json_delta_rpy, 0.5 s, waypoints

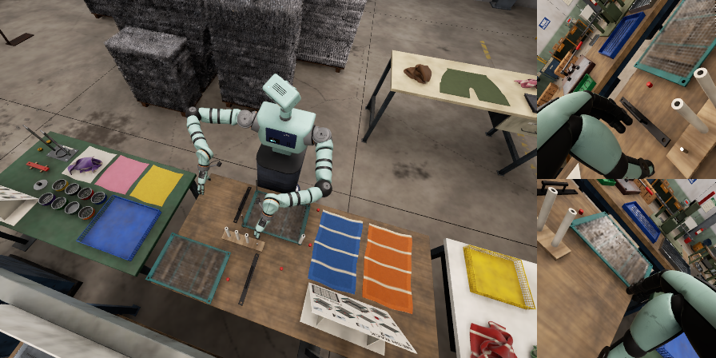R 477 -333 1016, 0 0 -100, 100 0 0, 81, tips 13 -10 103, 18 89 104, 3 90 105. L 624 55 1005, 0 1 -100, -99 16 0, 46, tips 12 -10 105, 18 -69 105, 3 -69 105. Base. Camera 976 190 2125, -51 -15 -85, -31 95 2

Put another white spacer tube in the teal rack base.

{"right": {"position": {"x": 0.0, "y": -0.2, "z": -0.1}}, "left": {"position": {"x": 22.2, "y": -69.8, "z": -22.7}, "rotation": {"roll": -0.1, "pitch": 0.1, "yaw": 0.0}, "grip": 0.59, "thumb": {"thumb_x": 0.1, "thumb_y": 0.4, "thumb_z": -0.1}, "index": {"index_x": 0.0, "index_y": -0.1, "index_z": 0.0}, "middle": {"middle_x": 0.0, "middle_y": -0.1, "middle_z": 0.0}}, "base": {"forward": -0.1, "left": 0.1, "turn_left": 0.0}}
